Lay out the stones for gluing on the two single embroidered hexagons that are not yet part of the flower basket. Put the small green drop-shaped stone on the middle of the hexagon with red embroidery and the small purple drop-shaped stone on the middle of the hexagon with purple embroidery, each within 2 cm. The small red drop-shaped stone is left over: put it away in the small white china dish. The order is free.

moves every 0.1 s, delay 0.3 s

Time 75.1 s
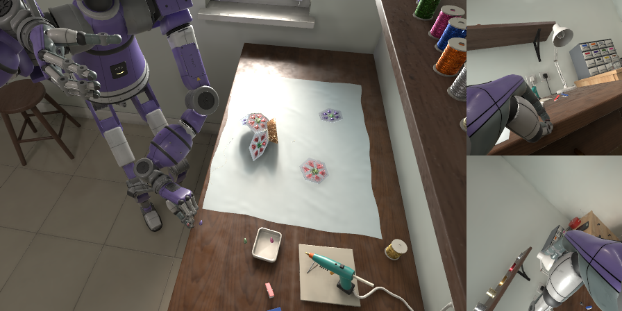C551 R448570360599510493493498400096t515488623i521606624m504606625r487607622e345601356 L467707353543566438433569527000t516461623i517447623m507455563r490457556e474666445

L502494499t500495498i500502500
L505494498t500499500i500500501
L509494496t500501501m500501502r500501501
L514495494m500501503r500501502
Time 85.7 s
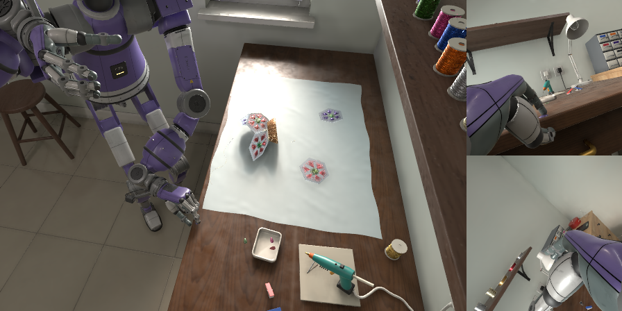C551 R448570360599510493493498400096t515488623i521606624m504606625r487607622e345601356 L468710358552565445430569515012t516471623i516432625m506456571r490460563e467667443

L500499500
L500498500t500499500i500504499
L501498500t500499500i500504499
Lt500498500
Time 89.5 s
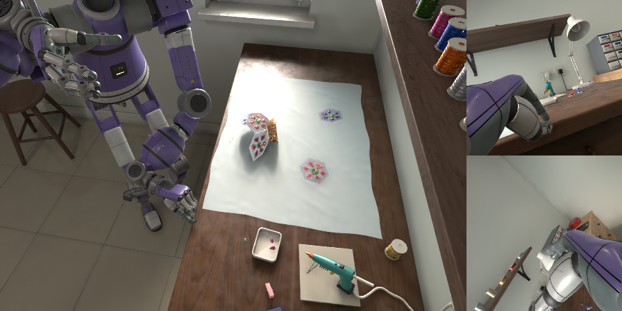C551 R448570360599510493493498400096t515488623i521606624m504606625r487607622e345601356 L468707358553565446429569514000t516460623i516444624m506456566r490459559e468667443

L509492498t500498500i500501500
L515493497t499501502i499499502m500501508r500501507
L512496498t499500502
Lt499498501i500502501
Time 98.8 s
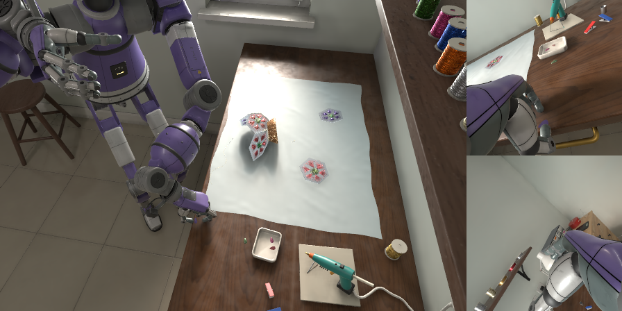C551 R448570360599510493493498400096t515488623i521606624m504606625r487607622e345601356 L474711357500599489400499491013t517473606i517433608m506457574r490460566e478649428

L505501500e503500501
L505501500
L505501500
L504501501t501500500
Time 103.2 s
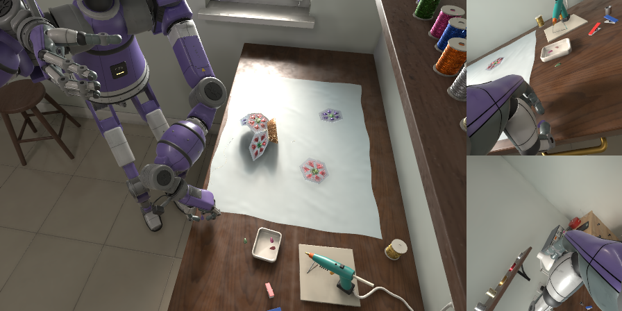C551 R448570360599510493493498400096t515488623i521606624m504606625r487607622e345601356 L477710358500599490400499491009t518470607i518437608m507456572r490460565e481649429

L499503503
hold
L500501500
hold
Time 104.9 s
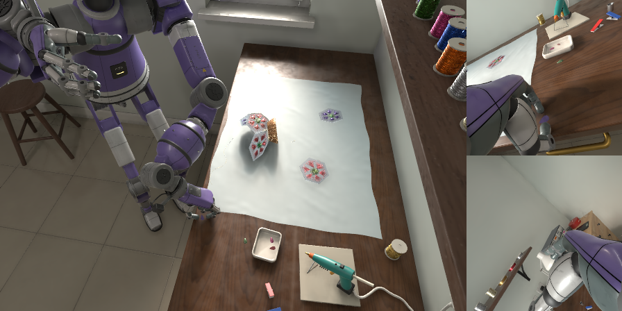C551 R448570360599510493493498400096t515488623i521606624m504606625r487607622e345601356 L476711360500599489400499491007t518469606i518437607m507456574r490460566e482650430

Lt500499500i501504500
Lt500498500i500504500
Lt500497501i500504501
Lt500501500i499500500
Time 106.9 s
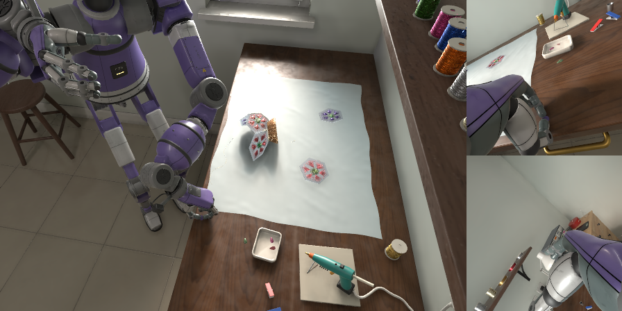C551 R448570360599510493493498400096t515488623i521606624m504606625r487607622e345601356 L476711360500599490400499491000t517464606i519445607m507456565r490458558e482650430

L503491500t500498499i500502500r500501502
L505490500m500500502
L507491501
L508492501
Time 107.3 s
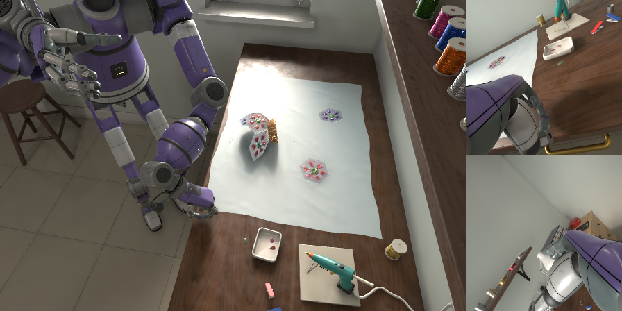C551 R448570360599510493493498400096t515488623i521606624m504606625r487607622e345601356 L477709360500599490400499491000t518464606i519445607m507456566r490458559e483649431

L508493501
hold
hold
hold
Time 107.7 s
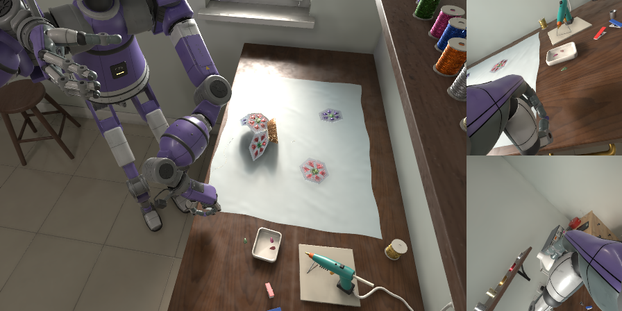C551 R448570360599510493493498400096t515488623i521606624m504606625r487607622e345601356 L480705360500599489400499491000t518464606i519446608m507456567r490459560e486648431

L505497499
L510493498
L517488496
L521485496i500503498
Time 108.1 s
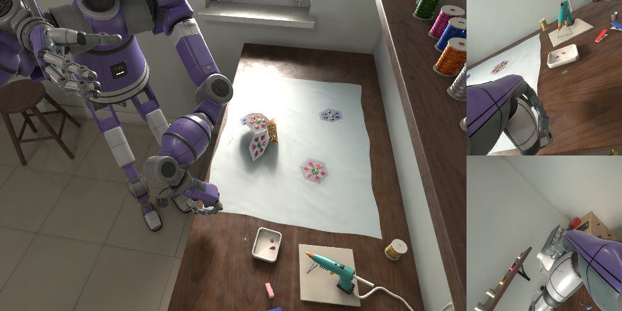C551 R448570360599510493493498400096t515488623i521606624m504606625r487607622e345601356 L481704360500599490400499491000t518464606i519446608m507456567r490459560e486648431

L527481498
L533480500
L538478503500498499500e523485508
L541477507499497499500e524484510
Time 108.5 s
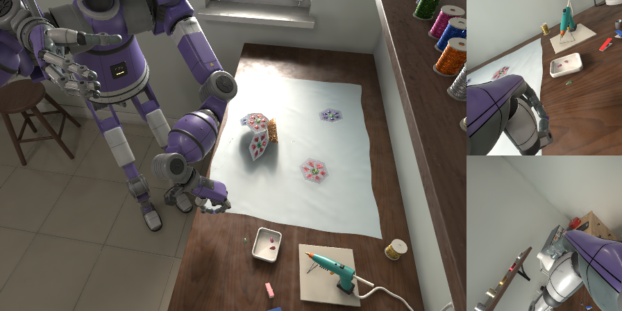C551 R448570360599510493493498400096t515488623i521606624m504606625r487607622e345601356 L487699359500599490400499491000t518464606i519446608m507456567r490459560e489646432

L543477511499495498500e523486513
L544478515499493497500e522489515
L541483519499491497500e520492516
L541484521499491496500e519493518
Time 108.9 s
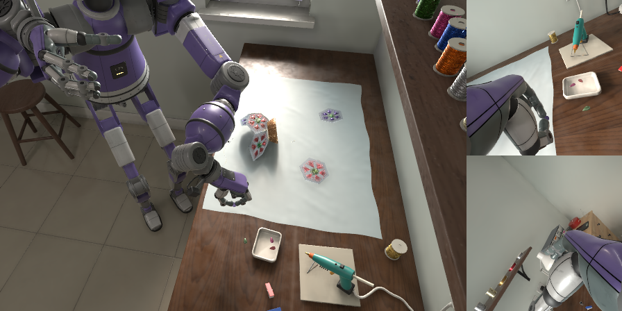C551 R448570360599510493493498400096t515488623i521606624m504606625r487607622e345601356 L506688362502599489401501487000t518464606i519446608m507456567r490459560e500639436

L541485525499490496500e519493520
L539488527498490496500e518494522
L538489529498489496500
L538490532499489495500
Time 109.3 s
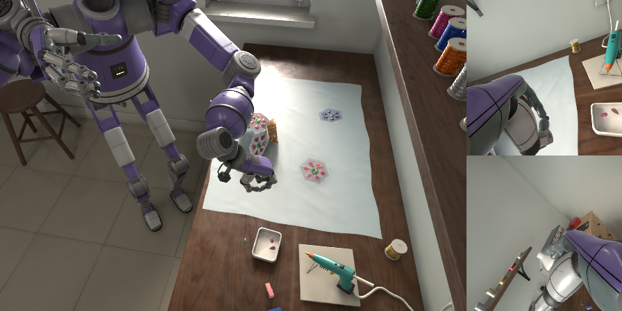C551 R448570360599510493493498400096t515488623i521606624m504606625r487607622e345602356 L523682370509599488404506474000t518464606i519446608m507456567r490459560e509635444

L537493533499488495500
L536494534498488495500
L535495536498488495500e513496526
L532496536498488495500e512495526
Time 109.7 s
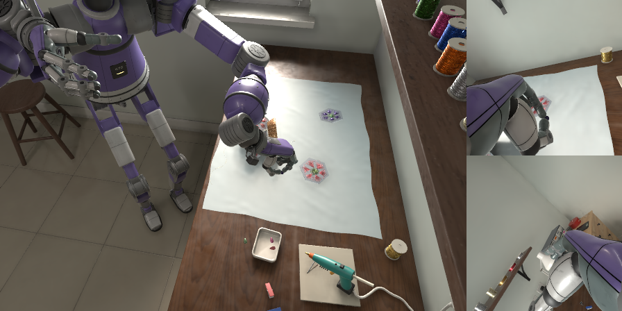C551 R448570360599510493493498400096t515488623i521606624m504606625r487607622e345601356 L539677383517598487409510459000t518464606i519446608m507456567r490459560e515634454

L532497537498487495500e510496525
L531499538498487495500e508498525
L531500539498487495500e507498526
L529502540498488495500e506498525
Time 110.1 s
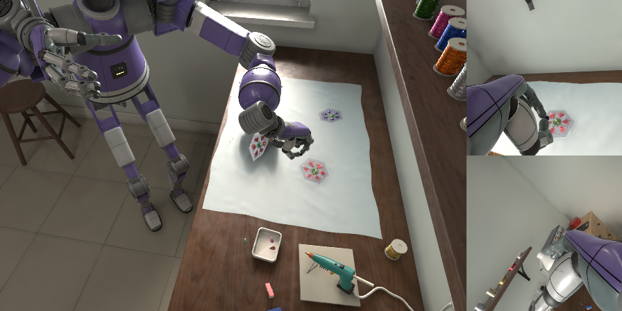C551 R448570360599510493493498400096t515488623i521606624m504606625r487607622e345602356 L553676398526596488419515444000t518464606i519446608m507456567r490459560e520633464

L529502541498487495500
L527503541498487495500
L526505542499488495500
L525506542499488495500
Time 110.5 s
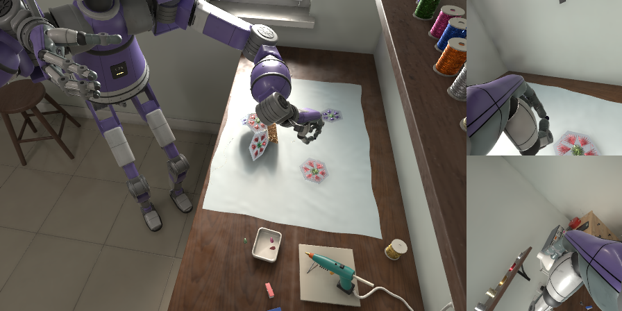C551 R448570360599510493493498400096t515488623i521606624m504606625r487607622e345601356 L566676414535593490432518429000t518464606i519446608m507456567r490459560e522632475

L525507543499488495500
L524507542498489495500e501495522
L523509544498489495500e501494523
L521510543498490495500e500495521
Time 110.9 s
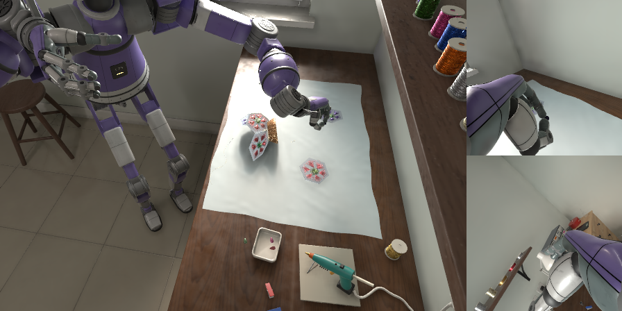C551 R448570360599510493493498400096t515488623i521606624m504606625r487607622e345602356 L577678432542591495446520418000t518464606i519446608m507456567r490459560e523632485

L519512544499490496500
L518511543499490497500
L517514542499491497500
L514513538498493497500
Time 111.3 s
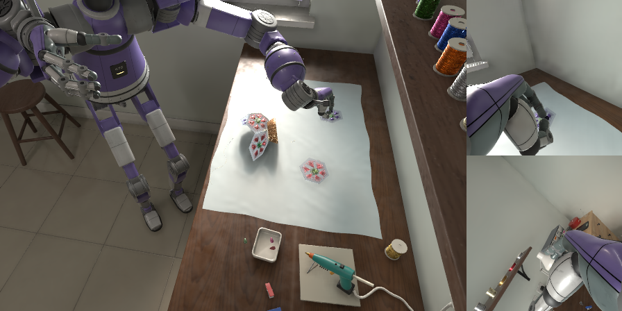C551 R448570360599510493493498400096t515488623i521606624m504606625r487607622e345601356 L586682450549587499460521411000t518464606i519446608m507456567r490459560e523630494

L511512533499494497500
L508510527500496498500
L505508519500497499500
L504506513
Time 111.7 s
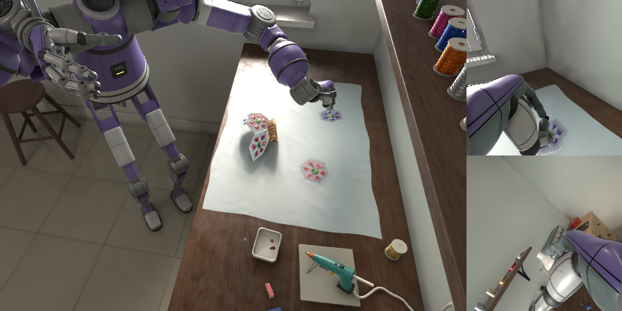C551 R448570360599510493493498400096t515488623i521606624m504606625r487607622e345601356 L592687465552586503470521407000t518464606i519446608m507456567r490459560e522629499

L502503507
hold
hold
hold
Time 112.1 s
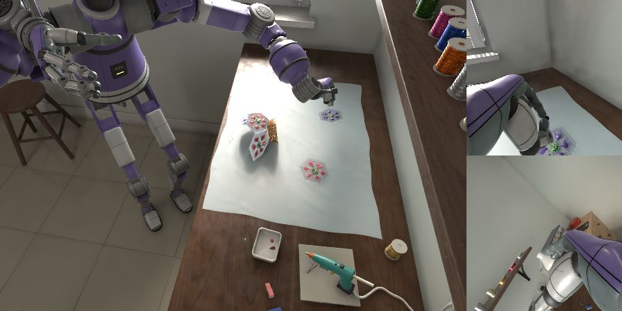C551 R448570360599510493493498400096t515488623i521606624m504606625r487607622e345601356 L594690472553585505474521406000t518464606i519446608m507456567r490459560e521629502

L501506499499499501500
L503513498497499503500
L505521497495499506500
L506526497493499509500
L505525498494499509500
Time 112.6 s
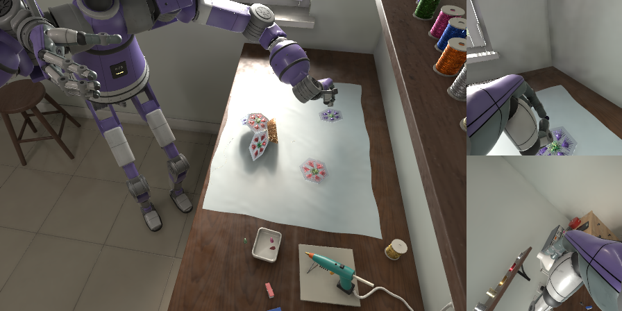C551 R448570360599510493493498400096t515488623i521606624m504606625r487607622e345601356 L595692472551586504475519405000t518464606i519446608m507456567r490459560e521630501

L503523498494499508500
L502519498496500505500t500497500e500504491
L501515500498500503500t500498500
L501510500
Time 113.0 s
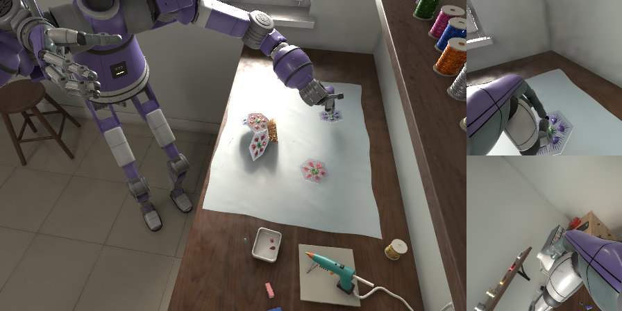C551 R448570360599510493493498400096t515488623i521606624m504606625r487607622e345601356 L597703470540591497475508404000t518464606i519446608m507456567r490459560e521634496

L500507500
L500505500
L500503500
hold
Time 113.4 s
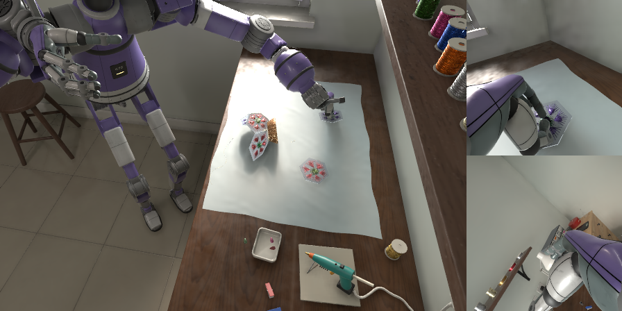C551 R448570360599510493493498400096t515488623i521606624m504606625r487607622e345601356 L597708470538592495474505403000t518464607i519446608m507456567r490459560e521636494

hold
L500500500
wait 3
L500501500
Lt500499500i500501500
Lt500501500i500499500
Lt500502500i500498500
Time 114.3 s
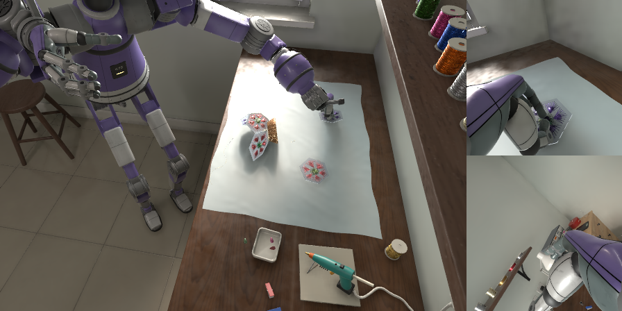C551 R448570360599510493493498400096t515488623i521606624m504606625r487607622e345601356 L597709470538592495475505403000t518464607i519446608m507456567r490459560e520636493

Lt500503500i500497500
Lt500503500i499495500m500500502r500500502
Lt500501500r500501504
Lm500500502r500501505
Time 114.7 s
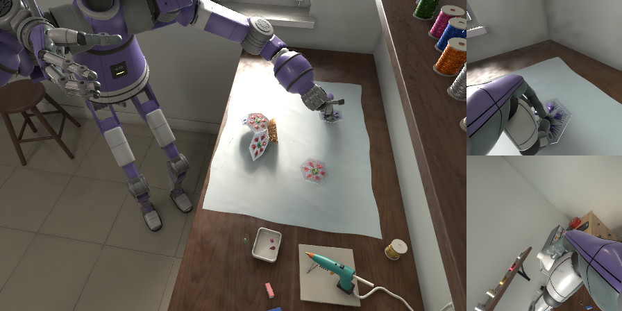C551 R448570360599510493493498400096t515488623i521606624m504606625r487607622e345601356 L597709470538592495475505403000t518465607i519445608m507456568r490459560e520636493

Lt500501499i500497500m500500502
Lr500500502
L500499500t500502500i500497500m499500502r500500501
L500496500t500502500m499500504
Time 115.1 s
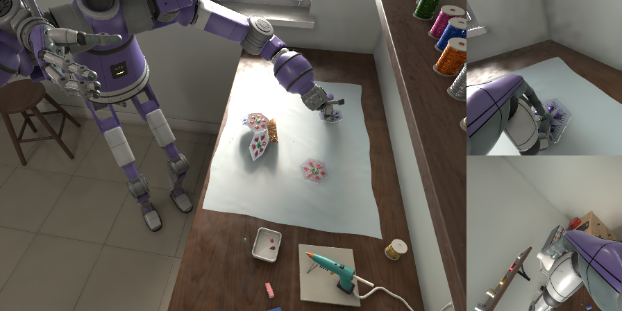C551 R448570360599510493493498400096t515488623i521606624m504606625r487607622e345601356 L597709470538592495474505403004t517467607i518440608m507456569r490460564e520636493

L500493500t500503500i499497500
L500489500m500500502
L501484501t500503500i499498500
L501478500t500503500i500497500
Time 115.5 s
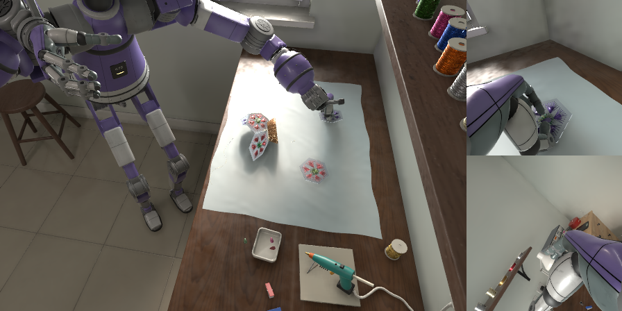C551 R448570360599510493493498400096t515488623i521606624m504606625r487607622e345601356 L597708470538592495474505403007t517469606i518437608m506456573r490460566e521636494

L500476500
L500477500t500503501i500497500
L500480500
L500488500t499502500
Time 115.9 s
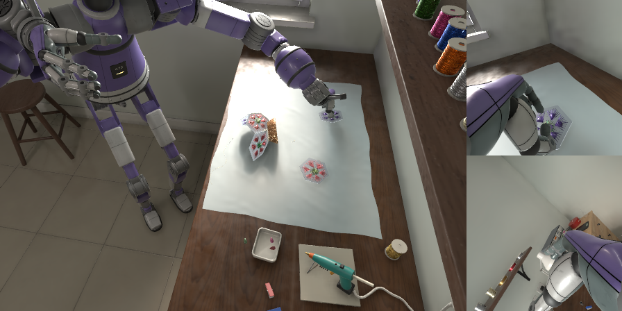C551 R448570360599510493493498400096t515488623i521606624m504606625r487607622e345601356 L597701470538592495475505403013t518473606i517434608m506456574r490460566e522632497

hold
hold
hold
Lt500500501i499498502
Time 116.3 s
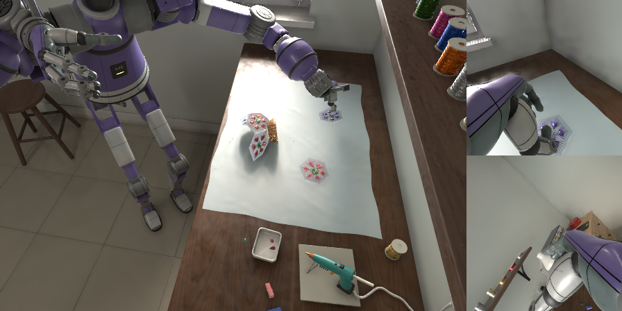C551 R448570360599510493493498400096t515488623i521606624m504606625r487607622e345601356 L597694470538592495474505403016t517475607i517431608m506456574r490460566e522629499

Lt501506509i498491510
Lt501518517i497478517
Lt500530515i499471513
Lt500529507i500478505
Lt498519501i501486499
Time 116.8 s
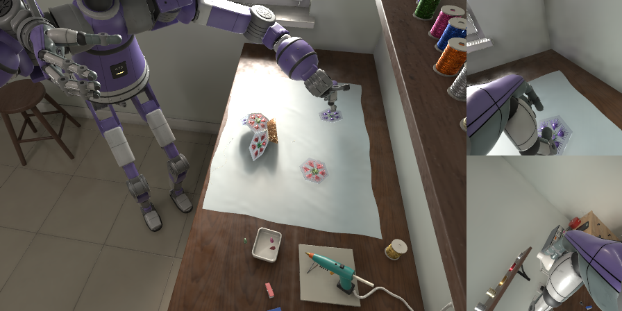C551 R448570360599510493493498400096t515488623i521606624m504606625r487607622e345601356 L597694470538592495475505403023t517479612i516425615m506456574r490460566e522629499

hold
Lt498503499
hold
L498497497t500494501i500505501
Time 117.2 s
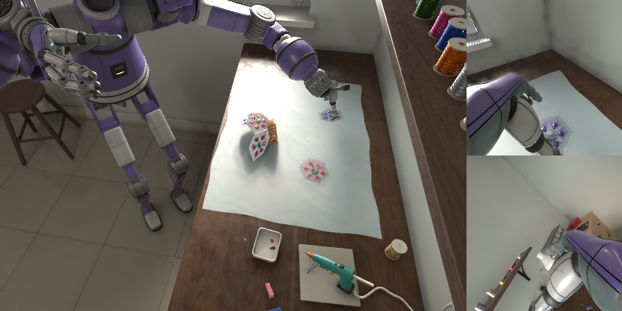C551 R448570360599510493493498400096t515488623i521606624m504606625r487607622e345601356 L597694470538592495475505403071t516511623i515395624m506456574r490460566e522629499

L495491490
L490484481499501500500t500494501i500504501
L486480473499504500500i500503501
L482477468499507500500
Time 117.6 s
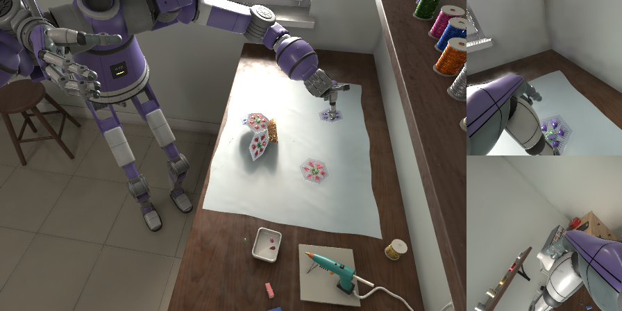C551 R448570360599510493493498400096t515488623i521606624m504606625r487607622e345601356 L596693469538592495474505403065t516507624i515399625m506456574r490460566e522629499

L479476462499511500500e503492499
L476477459498514500500e503492499
L475480458498516501500e502495498
L474482457498517501500e501498496
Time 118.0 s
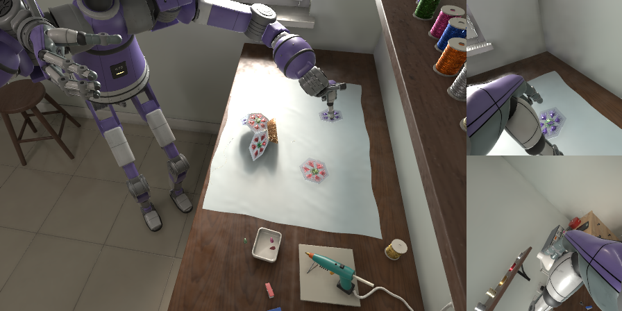C551 R448570360599510493493498400096t515488623i521606624m504606625r487607622e345601356 L589683455538592490465504406061t515505624i515402626m506456574r490460566e523627499

L473484457497518501500e501499495
L472486457497519500500e501500495
L473489459497519500500e501501494
L474491460497519500500e501502492
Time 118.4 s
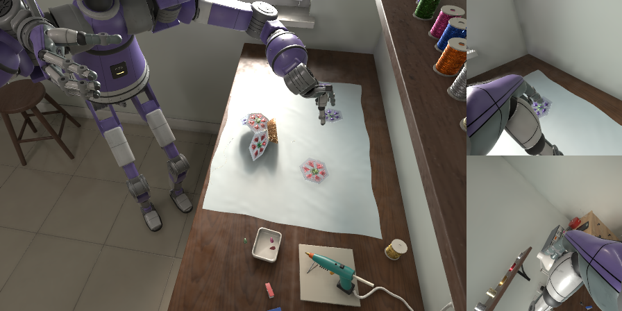C551 R448570360599510493493498400096t515488623i521606624m504606625r487607622e345601356 L579676440534592480447501415061t515505624i515402626m506456574r490460566e524626498

L475493462497519500500e500502492
L474495462497519501500e500503491
L474496463497519501500e500503491
L473497463497519500500e500504490
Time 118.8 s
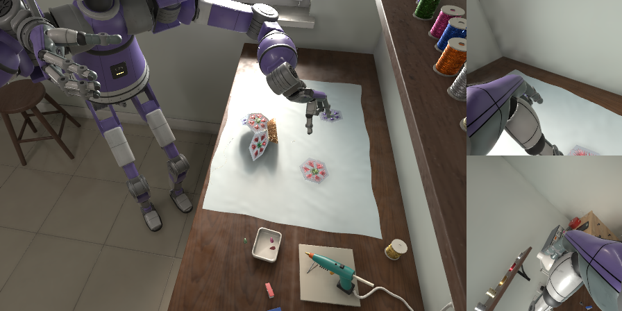C551 R448570360599510493493498400096t515488623i521606624m504606625r487607622e345601356 L566671420526591467424498435061t515505624i515402626m506456574r490460566e524626494

L474498464497519500500e500504490
L475500465497519500500e499505490
L473502464497519500500e499506489
L473503465497519500500e498506488
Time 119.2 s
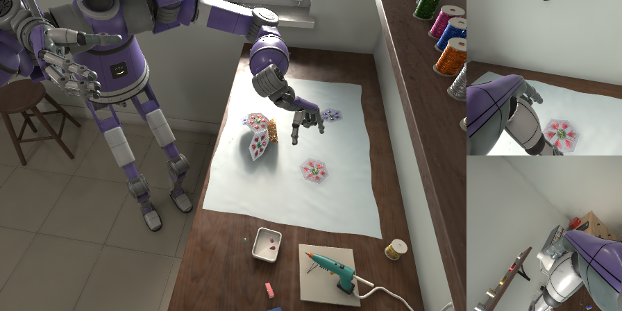C551 R448570360599510493493498400096t515488623i521606624m504606625r487607622e345601356 L555670405516589458409496458061t515505624i515402626m506456574r490460566e524628490

L472504464497519501500e498507487
L473505465496519501500e497506487
L472508465497519500500e497508486
L470509465497519500500e496509484
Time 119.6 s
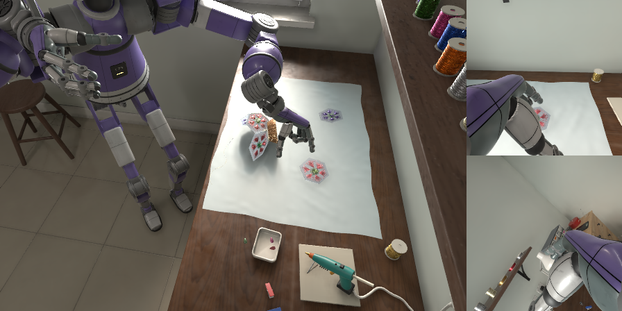C551 R448570360599510493493498400096t515488623i521606624m504606625r487607622e345601356 L543671390503588452401494484061t515505624i515402626m506456574r490460566e523630485

L470511465497519500500e495510483
L468514464496519500500e494510482
L467518465497519500500
L466521466497518500500
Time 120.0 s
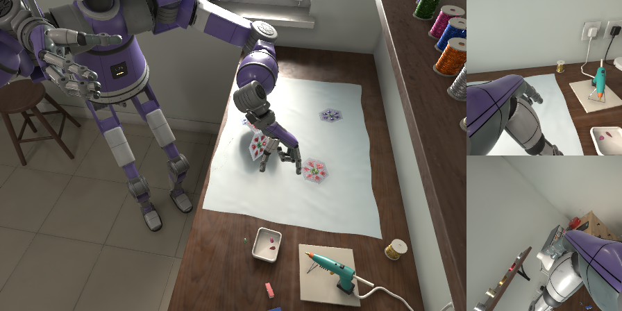C551 R448570360599510493493498400096t515488623i521606624m504606625r487607622e345602356 L531674375489586450401494512061t515505624i515402626m506456574r490460566e522634478

L466524468497518501500
L467527471497516501500
L469529476497514500500e488512482
L472529482498512500500
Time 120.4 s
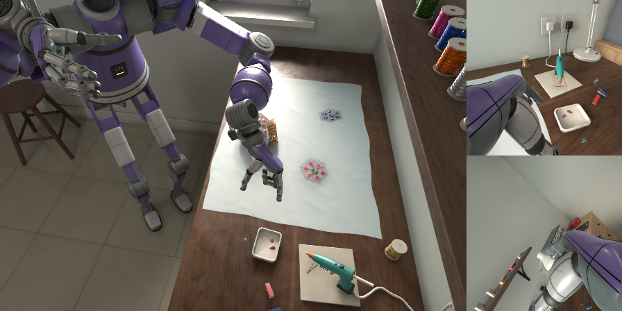C551 R448570360599510493493498400096t515488623i521606624m504606625r487607622e346602355 L516683361475584451408495538061t515505624i515402626m506456574r490460566e518639469

L478525487498509500500
L484521492499507500500
L489515495499504500500
L493510497500502500500
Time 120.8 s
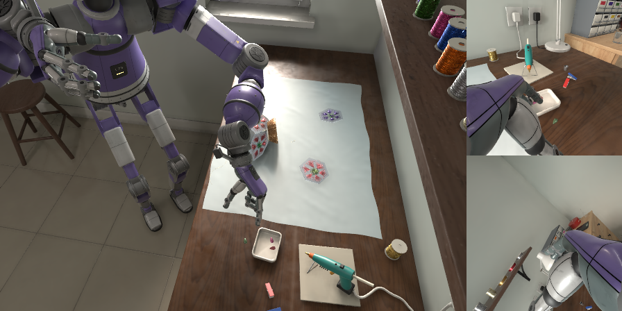C551 R448570360599510493493498400096t515488623i521606624m504606625r487607622e345601356 L505693353467582453415496553061t515505624i515402626m506456574r490460566e514643464

L497505499500501500500
hold
hold
L498504499
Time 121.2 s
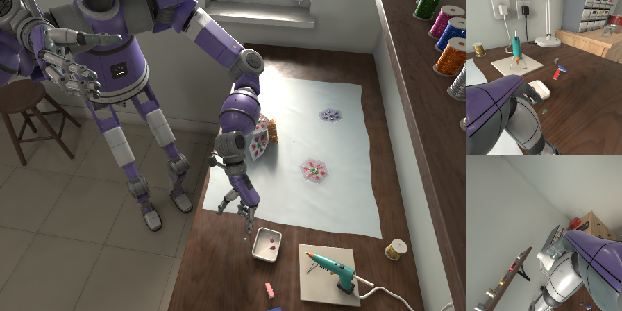C551 R448570360599510493493498400096t515488623i521606624m504606625r487607622e345601356 L501698351465582455418496557061t515505624i515402626m506456574r490460566e511646461

L496507496
L495511495
L495512495
L497512497
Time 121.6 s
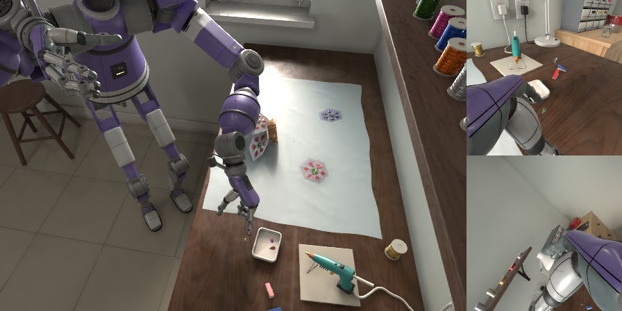C551 R448570360599510493493498400096t515488623i521606624m504606625r487607622e345601356 L500699351465582455418496557061t515505624i515402626m506456574r490460566e511647461

L497510498
L499507499
L499505499
hold
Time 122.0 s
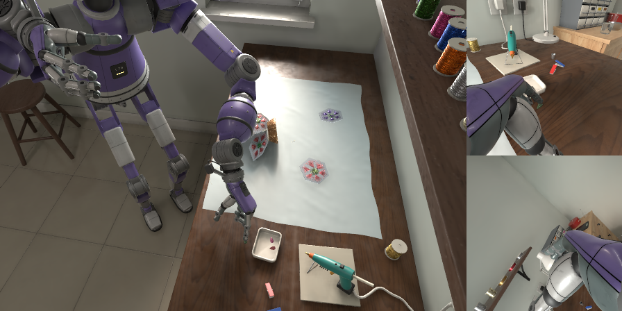C551 R448570360599510493493498400096t515488623i521606624m504606625r487607622e345601356 L498704349465582455418496557061t515505624i515402626m506456574r490460566e507650458

hold
hold
L499501501
L497501501
L494501502i499500499
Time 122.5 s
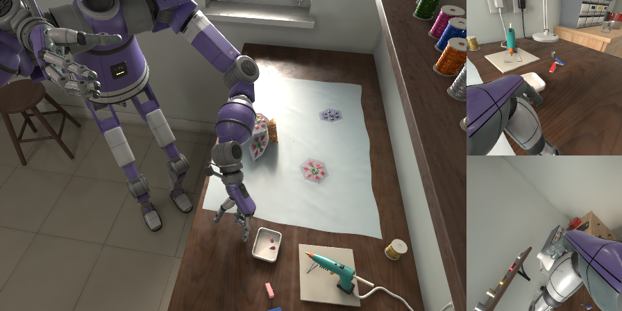C551 R448570360599510493493498400096t515488623i521606624m504606625r487607622e345602356 L498706349465582455418497557061t515505624i515402626m506456574r490460566e507650458

L491501504
L487501506
L483501507
L479501508i499502500
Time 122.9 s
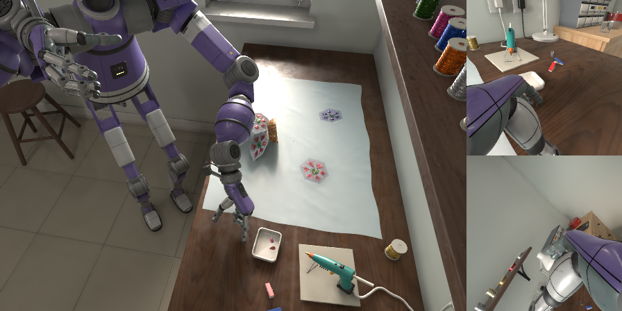C551 R448570360599510493493498400096t515488623i521606624m504606625r487607622e345602356 L496706350465582455418497557061t515505624i515400625m506456574r490460566e506651459

L477501509i500502501
L475501511i500503501
L473501511
L473501511i499503501
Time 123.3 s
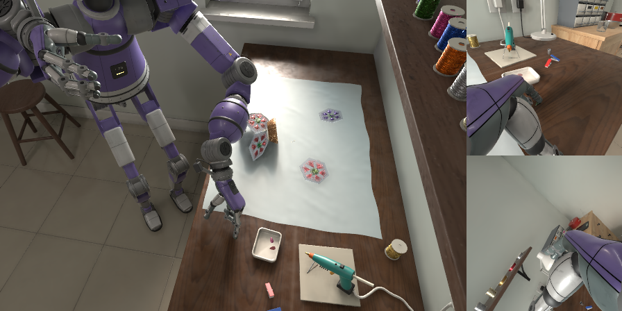C551 R448570360599510493493498400096t515488623i521606624m504606625r487607622e345602356 L488706353465582454418497557062t515505624i515400624m506456574r490460566e505654462

L473501511i499503501
L473501511
L473501511
L475501510
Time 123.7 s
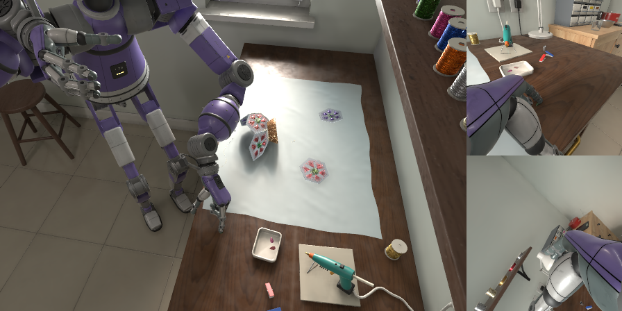C551 R448570360599510493493498400096t515488623i521606624m504606625r487607622e345602356 L478706358465582454418497557061t515505624i515401625m506456574r490460566e502658464

L478501509
L482501507
L485502506
L488501505
